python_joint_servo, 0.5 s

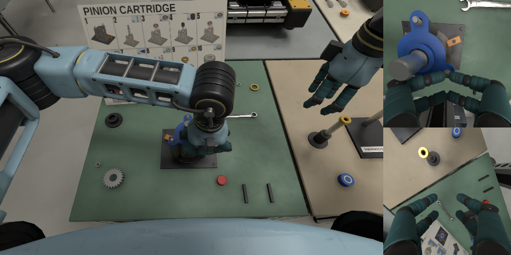R joints 93 78 -76 125 101 -103 -100, 371 -295 216, 1 1 -100, -86 51 0, 34, tips 19 -25 131, 19 25 131, -19 25 131, -19 -25 131. L joints 86 11 -92 114 -95 90 15, 309 -41 102, 0 0 -100, 4 -100 0, 4, tips 19 10 109, 19 -10 109, -19 -7 108, -19 6 108. Torso joints 660. Base. Camera 119 -3 543, 49 -1 -87, -3 -100 0
right.servo_j([1.629, 1.359, -1.324, 2.190, 1.758, -1.802, -1.750])
right.gripper.move(0.034)
right.move_thumb(0.019, -0.025, 0.131)
right.move_index(0.019, 0.025, 0.131)
right.move_middle(-0.019, 0.025, 0.131)
right.move_ring(-0.019, -0.025, 0.131)
left.servo_j([1.498, 0.199, -1.597, 1.985, -1.659, 1.563, 0.256])
left.gripper.move(0.004)
left.move_thumb(0.019, 0.010, 0.109)
left.move_index(0.019, -0.010, 0.109)
left.move_middle(-0.019, -0.007, 0.108)
left.move_ring(-0.019, 0.006, 0.108)
torso.move(0.660)
base.move(0.000, 0.000, 0.000)

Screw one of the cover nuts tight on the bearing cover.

right.servo_j([1.630, 1.359, -1.323, 2.191, 1.759, -1.802, -1.748])
right.gripper.move(0.033)
right.move_ring(-0.019, -0.024, 0.131)
left.servo_j([1.462, 0.145, -1.569, 1.893, -1.680, 1.589, 1.330])
left.gripper.move(0.013)
left.move_thumb(0.019, 0.014, 0.109)
left.move_index(0.019, -0.015, 0.109)
left.move_middle(-0.019, -0.014, 0.108)
left.move_ring(-0.019, 0.013, 0.109)
